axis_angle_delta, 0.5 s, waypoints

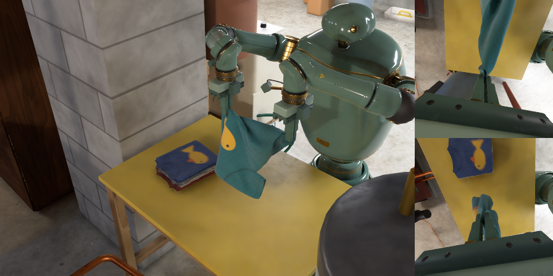R 561 -111 354, 0 0 -100, -100 -4 0, 7. L 556 146 381, -1 0 -100, -100 1 1, 4. Base. Camera 1382 776 1098, -52 -63 -58, -75 66 -3

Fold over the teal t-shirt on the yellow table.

right position: 2.7 0.0 -1.1; rotation: 0.00 -0.90 -0.44 0.1; gripper: 0.5
left position: 3.3 0.2 -1.1; rotation: 0.01 -0.89 -0.46 0.3; gripper: 0.0
